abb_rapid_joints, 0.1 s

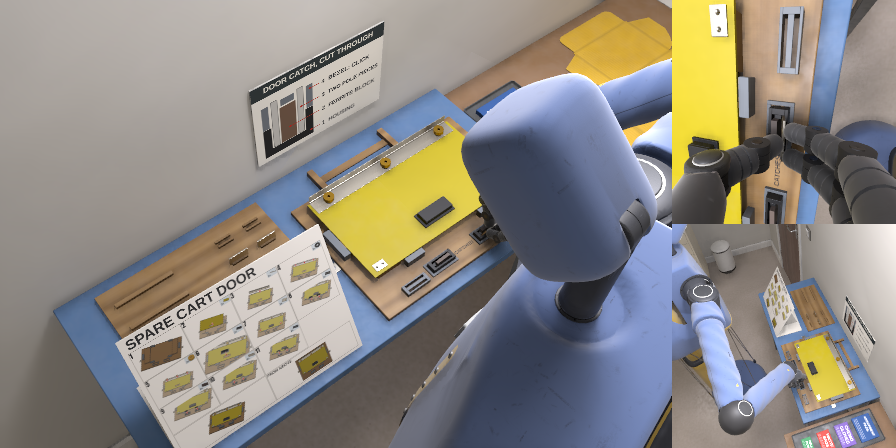R joints 76 103 -123 130 -34 -27 -67, 331 -576 46, 24 2 -97, -95 24 -22, 0, tips 0 -12 176, 15 9 178, -15 10 178. Torso joints 910. Base. Camera 17 407 1402, 36 -46 -81, -79 -62 1
MoveAbsJ [76.2,103.2,-123.3,129.7,-33.9,-27.2,-67.2], vmax, fine, tool0;
g_MoveTo 0.0;
Set_thumb [0.0,-12.3,176.2];
Set_index [15.2,9.2,177.9];
Set_middle [-15.2,9.5,178.0];
Set_torso [910.4];
Set_base [0.0,0.0,0.0];

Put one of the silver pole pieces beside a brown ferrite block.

MoveAbsJ [76.7,101.8,-124.0,130.7,-35.0,-31.5,-64.6], vmax, fine, tool0;
Set_thumb [0.0,-8.2,174.8];
Set_index [15.2,5.6,176.9];
Set_middle [-15.2,5.8,176.6];
Set_torso [909.5];
